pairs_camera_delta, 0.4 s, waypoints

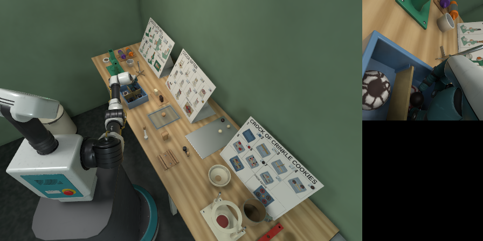R -344 -238 1472, 23 50 83, -30 -78 55, 17, tips 15 24 124, 15 70 126, 6 43 73, -10 40 65, -21 39 59. Base. Camera 1072, 0 -60 -80

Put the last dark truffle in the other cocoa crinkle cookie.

position x=+0 y=-40 z=-52 grip=-1 thumb thumb_x=+0 thumb_y=+0 thumb_z=+0 index index_x=+0 index_y=-1 index_z=+0 middle middle_x=+0 middle_y=+0 middle_z=+0 ring ring_x=+0 ring_y=+0 ring_z=+1 little little_x=+1 little_y=+0 little_z=+0
